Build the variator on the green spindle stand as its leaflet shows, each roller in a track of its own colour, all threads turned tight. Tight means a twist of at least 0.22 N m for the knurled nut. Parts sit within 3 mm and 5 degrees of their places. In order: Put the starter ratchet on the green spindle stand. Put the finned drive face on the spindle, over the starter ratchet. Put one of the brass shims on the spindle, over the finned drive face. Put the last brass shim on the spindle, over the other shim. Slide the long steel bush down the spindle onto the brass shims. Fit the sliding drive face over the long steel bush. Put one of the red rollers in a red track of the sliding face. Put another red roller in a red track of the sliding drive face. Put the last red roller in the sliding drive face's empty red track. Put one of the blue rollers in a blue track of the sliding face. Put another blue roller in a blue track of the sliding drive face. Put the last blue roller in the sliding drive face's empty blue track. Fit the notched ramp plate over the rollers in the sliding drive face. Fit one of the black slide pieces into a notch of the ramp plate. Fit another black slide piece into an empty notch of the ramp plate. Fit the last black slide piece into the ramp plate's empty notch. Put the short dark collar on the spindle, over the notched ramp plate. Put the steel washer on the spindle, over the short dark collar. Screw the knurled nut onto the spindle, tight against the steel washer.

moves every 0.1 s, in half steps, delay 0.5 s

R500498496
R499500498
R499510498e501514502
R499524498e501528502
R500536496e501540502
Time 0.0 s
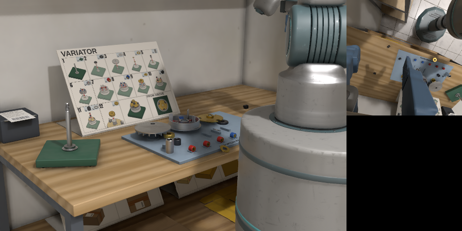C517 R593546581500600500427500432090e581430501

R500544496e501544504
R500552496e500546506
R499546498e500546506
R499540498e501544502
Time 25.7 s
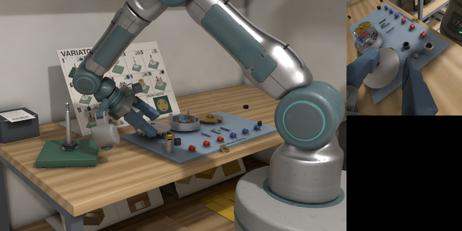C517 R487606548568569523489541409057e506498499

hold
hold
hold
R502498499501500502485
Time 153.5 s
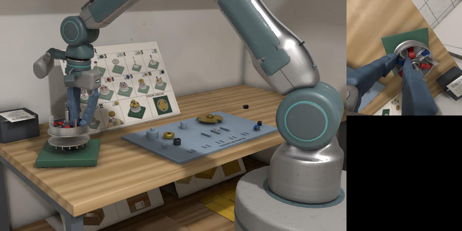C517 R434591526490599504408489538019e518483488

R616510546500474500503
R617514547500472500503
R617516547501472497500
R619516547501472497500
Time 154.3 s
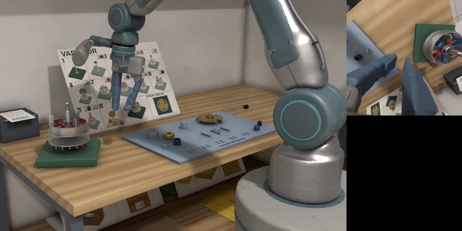C517 R464585540488599501402488514020e538473489

R616518546502472499500
R616518546501472497500
R615518548501472497503
R615518548501472497500
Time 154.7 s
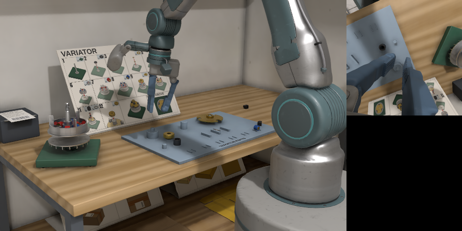C517 R489589550488599499401488493022e548470492

R617518547501474497500
R617518547501474497500
R615518548501472497500
R612520547501472497500
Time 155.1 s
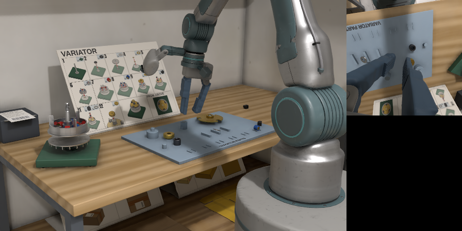C517 R513593560488599497405487473022e556470496

R609522544500474496500
R594520539500478496500
R576520531501484497500
R556522524501488497500
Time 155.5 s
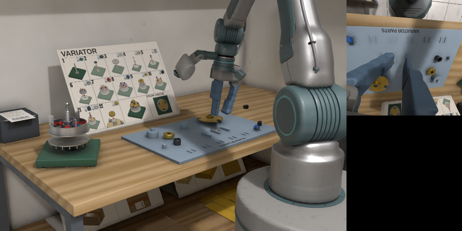C517 R537598571488599495412487454025e564472503

R539520517501492497500
R520512507
hold
R499498498
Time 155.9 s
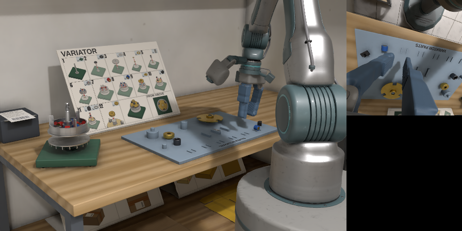C517 R560602580490599493422488438025e571476512

R497498499500498500500
R499498498
hold
hold
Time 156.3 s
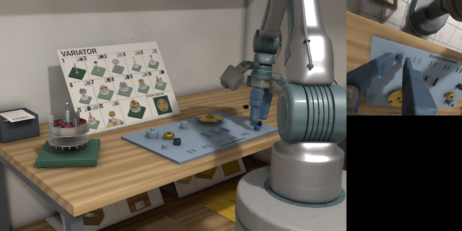C517 R569607585491599492426488433025e575479517

hold
R499498496
R496498495
hold
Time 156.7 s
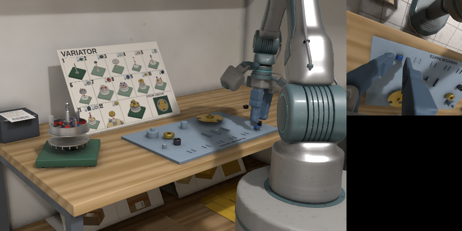C517 R569607585491599492427488433025e575479518

hold
hold
hold
hold
hold
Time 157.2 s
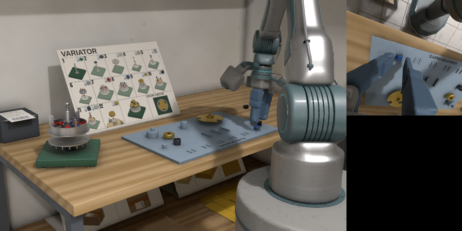C517 R568607584491599492427488433025e575479518

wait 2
R501508497502504499500
R501518497502506499500
R501522497500504500500
R499518498
R502516499
R502514499
hold
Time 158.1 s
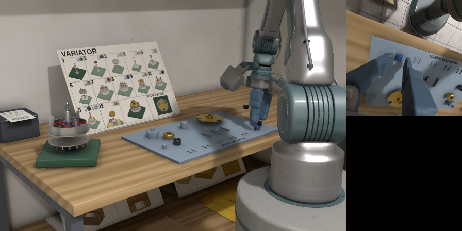C517 R568608584491599493426489434025e575479518

hold
R501496497
R501498497
hold
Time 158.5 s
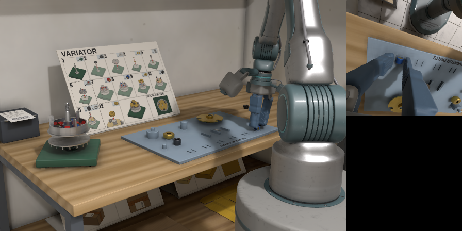C517 R569612584491599492425488435025e575481521

hold
R499496498500500500484
hold
hold
hold
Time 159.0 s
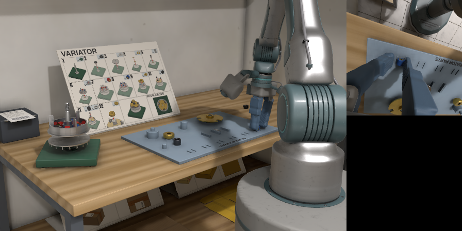C517 R569614585491599493425488435025e575482521

hold
hold
hold
hold
R491478493500496500500
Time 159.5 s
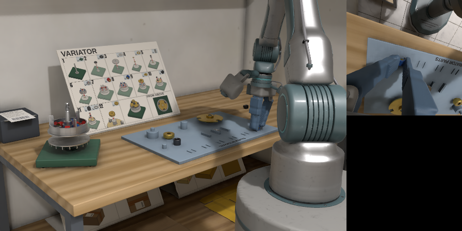C517 R569613585491599492425488435012e575482521

R476458488500488500500
R445446474502470499500
R417448463500452500500
R399452455500440500500
R392458453500434500500
R389460450498430501500
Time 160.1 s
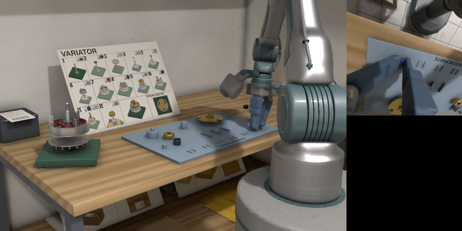C517 R568612584491599492426488434012e575481521

R389462450498430501500
R388466453498430501500
R388466453499428503500
R388466453499428503500
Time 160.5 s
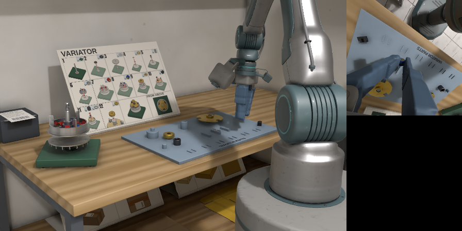C517 R553602578494599491449489415012e567476511

R387464451498430501500
R387466451498434501500
R386466454501436502500
R389466455501436502500
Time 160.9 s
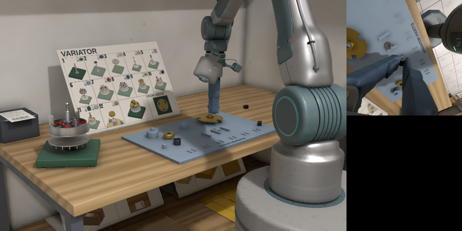C517 R529594568500599489497489401012e558473504

R388466453498436501500
R388466453498434501500
R387466456499432503500
R389466455499432503500
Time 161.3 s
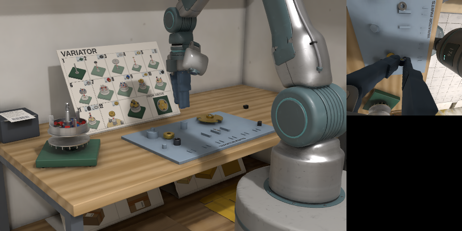C517 R506587558506599490547488412012e549473498

R389466455499432503500
R389468455501430502500
R389468455501428502500
R387474456501430502500
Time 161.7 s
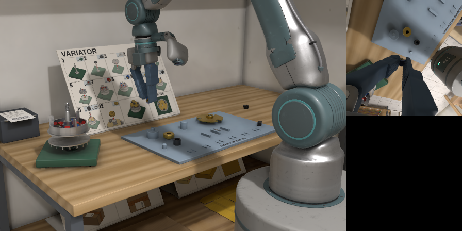C517 R482580548510599494582488444012e539474494

R387482456499432503500
R399500459499438503500
R414516466501448502500
R435532476501462502500
